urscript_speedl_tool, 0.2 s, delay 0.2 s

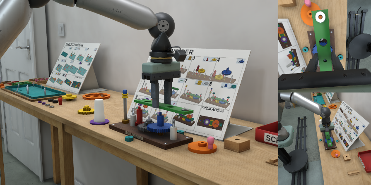R 64 210 1005, 0 100 0, -79 0 -61, 35. Base. Camera 328, 0 17 98, 100 1 0

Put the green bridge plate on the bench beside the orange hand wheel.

speedl(in_tool([0.143, 0.024, 0.010, 0.00, 0.00, 0.00]), a=5)
rq_move(254)
set_base([0.000, 0.000, 0.00])
